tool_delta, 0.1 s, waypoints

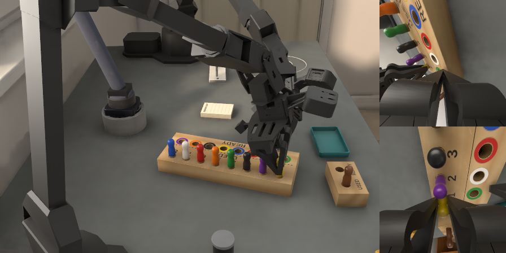R 139 445 566, 25 96 -11, 36 1 93, 12. L 157 452 645, -8 57 -82, 57 70 43, 0. Camera 494, -3 53 85, 100 5 0

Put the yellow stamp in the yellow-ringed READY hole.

R500500499500501500491 L500500500500500500500
